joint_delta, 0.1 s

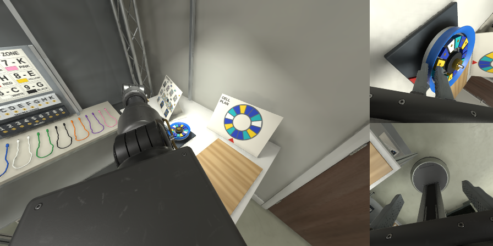R joints 116 10 -89 143 -72 20 -134, 304 -88 332, 0 0 -100, 0 -100 0, 110. L joints 10 86 -115 57 67 26 14, 221 742 72, 66 -23 -72, 68 -24 70, 14. Torso joints 857. Base. Head 67 41. Camera 83 78 721, 29 69 -66, 92 -39 0

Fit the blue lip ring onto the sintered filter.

L500500500500500500500505 B500500500
